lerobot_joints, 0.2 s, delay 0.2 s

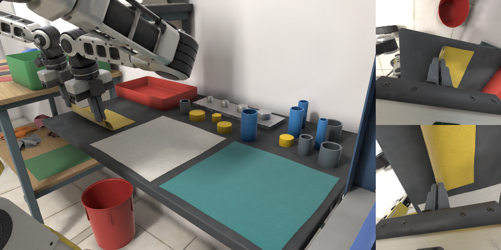R joints 55 21 -84 111 50 -97 15, 341 -32 42, 12 -4 -99, 94 -32 12, 2. L joints 80 42 -107 111 -112 67 -34, 402 148 43, 11 -4 -99, 94 -31 12, 3. Torso joints 402. Base. Camera -208 -585 335, 81 41 -41, 43 -90 -4
{"right_j1.pos": 55.1, "right_j2.pos": 21.1, "right_j3.pos": -83.6, "right_j4.pos": 111.4, "right_j5.pos": 50.4, "right_j6.pos": -96.8, "right_j7.pos": 14.9, "right_grip.pos": 2, "left_j1.pos": 80.1, "left_j2.pos": 42.2, "left_j3.pos": -107.1, "left_j4.pos": 110.9, "left_j5.pos": -112.1, "left_j6.pos": 67.0, "left_j7.pos": -33.7, "left_grip.pos": 2, "t1.pos": 402.3, "forward.pos": 0.0, "left.pos": 0.0, "turn_left.pos": 0.0}

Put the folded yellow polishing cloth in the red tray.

{"right_j1.pos": 59.8, "right_j2.pos": 20.4, "right_j3.pos": -83.8, "right_j4.pos": 114.2, "right_j5.pos": 46.6, "right_j6.pos": -101.7, "right_j7.pos": 16.6, "right_grip.pos": 0, "left_j1.pos": 82.4, "left_j2.pos": 44.7, "left_j3.pos": -104.6, "left_j4.pos": 114.5, "left_j5.pos": -117.7, "left_j6.pos": 65.2, "left_j7.pos": -31.2, "left_grip.pos": 5, "t1.pos": 402.4, "forward.pos": 0.1, "left.pos": 0.0, "turn_left.pos": 0.0}
